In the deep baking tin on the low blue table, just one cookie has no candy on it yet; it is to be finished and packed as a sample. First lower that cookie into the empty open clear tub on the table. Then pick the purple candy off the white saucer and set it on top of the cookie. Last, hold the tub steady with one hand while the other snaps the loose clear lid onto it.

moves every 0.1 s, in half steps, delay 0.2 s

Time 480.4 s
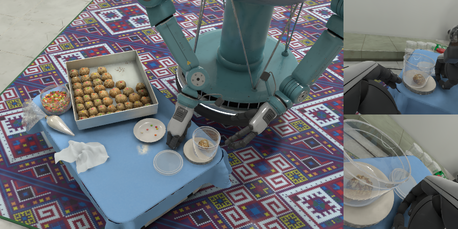C546 R510715424496600498444496417000t517537606i519553607m506543571e492613479 L552705431427565519525500597095t515508624i521398625m504398626e624614462

hold
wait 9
R500500500
R500498500
R500496500
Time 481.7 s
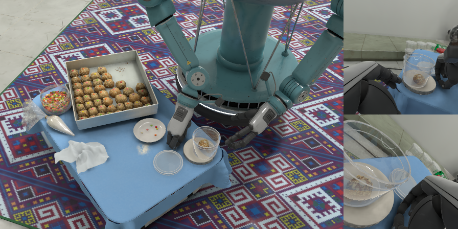C546 R510715424496600498444496417000t517537606i519553608m506543569e491613479 L552705431427565519525500597095t515508624i521398625m504398626e624614462

R500492500
R500488500
R500486500
R500486500
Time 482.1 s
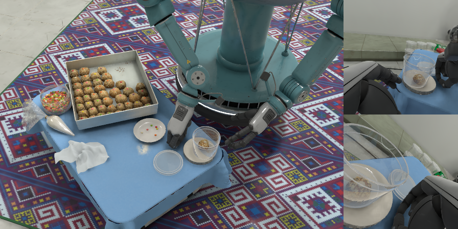C546 R510714424496600498444496417000t517537607i519553608m506543569e490613480 L552705431427565519525500597095t515508624i521398625m504398626e624614462

R498488501
R501492502
R501494502
hold
